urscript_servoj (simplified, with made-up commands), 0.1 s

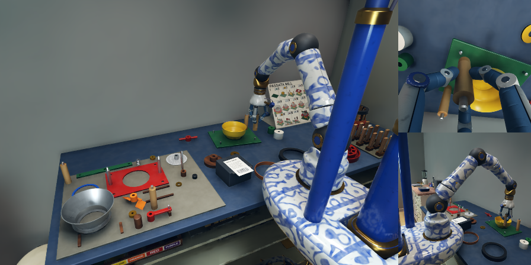R joints 8 36 -1 90 1 54 -80, 563 -75 138, 0 1 -100, 34 94 1, 17, tips 0 -17 146, 13 8 146, -14 8 146. Torso joints 590. Base. Camera -411 661 686, 82 -34 -47, -39 -92 0
servoj([0.1444, 0.6270, -0.0142, 1.5776, 0.0259, 0.9417, -1.3915])
rq_move(224)
set_thumb([0.000, -0.017, 0.146])
set_index([0.013, 0.008, 0.146])
set_middle([-0.014, 0.008, 0.146])
set_torso([0.590])
set_base([0.000, 0.000, 0.0000])

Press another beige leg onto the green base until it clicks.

servoj([0.1540, 0.6379, -0.0172, 1.5762, 0.0242, 0.9265, -1.3973])
rq_move(229)
set_thumb([0.000, 0.007, 0.133])
set_index([-0.015, -0.011, 0.124])
set_middle([0.013, -0.008, 0.126])
set_base([0.000, 0.000, -0.0001])
